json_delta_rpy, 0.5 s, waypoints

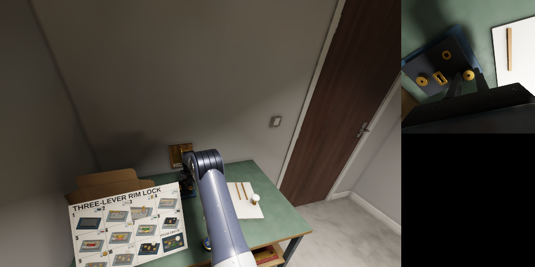R 663 -16 61, 0 1 -100, -25 -97 0, 31. Base. Camera 29 125 776, 84 -27 -47, -31 -95 0

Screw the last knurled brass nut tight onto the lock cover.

{"arm": {"position": {"x": -0.4, "y": -0.3, "z": 0.2}, "rotation": {"roll": 0.4, "pitch": 0.0, "yaw": -6.4}, "grip": 0.12}, "base": {"forward": 0.1, "left": -0.1, "turn_left": 0.0}}
